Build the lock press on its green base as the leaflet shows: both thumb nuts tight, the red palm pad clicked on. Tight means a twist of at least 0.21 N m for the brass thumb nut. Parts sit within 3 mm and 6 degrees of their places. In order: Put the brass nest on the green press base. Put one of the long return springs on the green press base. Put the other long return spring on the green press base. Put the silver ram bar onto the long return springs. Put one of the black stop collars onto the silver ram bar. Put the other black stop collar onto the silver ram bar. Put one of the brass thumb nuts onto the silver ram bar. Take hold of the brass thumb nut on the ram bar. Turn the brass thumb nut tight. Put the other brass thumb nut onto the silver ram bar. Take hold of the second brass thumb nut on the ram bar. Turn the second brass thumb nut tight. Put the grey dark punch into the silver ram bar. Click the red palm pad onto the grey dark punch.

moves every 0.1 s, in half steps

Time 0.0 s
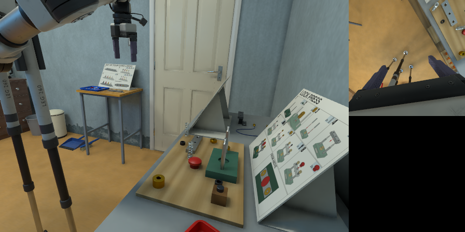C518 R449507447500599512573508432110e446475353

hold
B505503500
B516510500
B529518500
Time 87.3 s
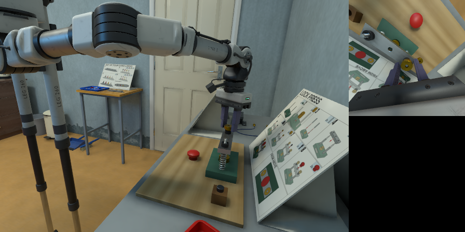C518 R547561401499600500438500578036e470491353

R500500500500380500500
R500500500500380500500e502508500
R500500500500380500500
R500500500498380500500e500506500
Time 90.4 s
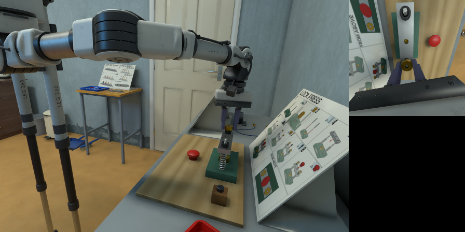C518 R547561400499600499401499513028e470493353

R500500500500612498500e500490500
R502500500500612498500
R502500500500614500500e500488504
R502500500498614500500
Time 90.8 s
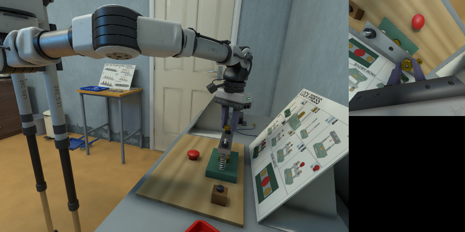C518 R547561400499600500451500587028e470492353

R502500500498614500500e500488506
R502500500498608498500
R502500500498582498500
R502500500500552500500e500490504
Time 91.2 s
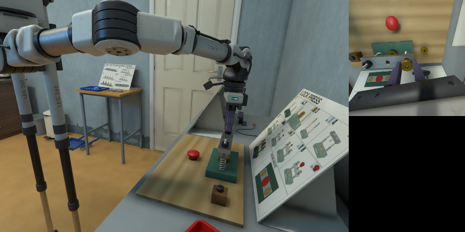C518 R547561400499600500521501598028e470490354

R502500500500536500500
R502500500500534500500
R502500500500534500500
R502500500498532500500
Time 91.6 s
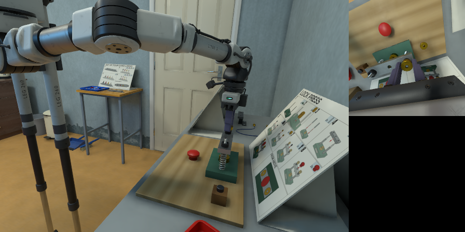C518 R547561400499600500546501589028e470489354

R502500500498532500500
R502500500500534500500
R502500500500534500500
R502500500500532500500e500488506
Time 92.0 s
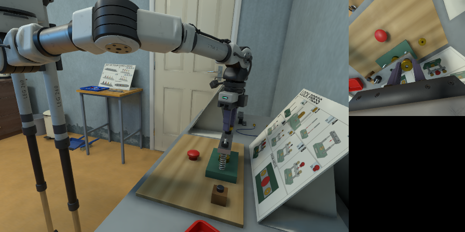C518 R547561400499600500566501575028e470489354

R502500500500532500500
R502500500498534500500
R502500500498534500500
R502500500500534500500
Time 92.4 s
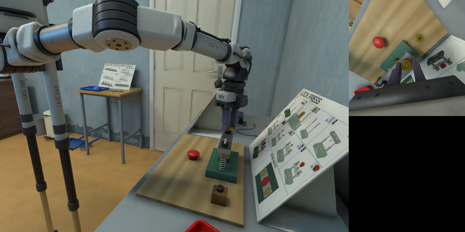C518 R547561400499600499582501557028e470487355

R502500500500534500500
R502500500500532500500
R502500500500524500500
R502500500500516500500
